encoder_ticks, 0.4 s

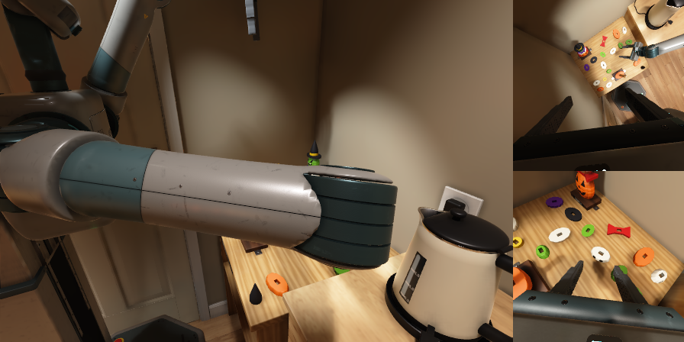R joints 87 40 -112 109 -129 42 51, 667 -118 93, 45 35 -82, 61 -80 0, 73. L joints 152 -16 146 48 33 109 140, 613 179 713, 6 -3 -100, -48 -88 0, 128. Torso joints 712. Base. Camera 253 -659 577, 36 85 -38, 92 -40 -3
3037,2501,779,3287,584,2531,2626,73,3773,1866,3714,2589,2424,3286,3636,128,712,0,0,2048

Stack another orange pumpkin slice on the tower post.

2965,2406,855,3086,516,2694,2901,73,3774,1864,3715,2596,2424,3283,3634,128,713,0,0,2048
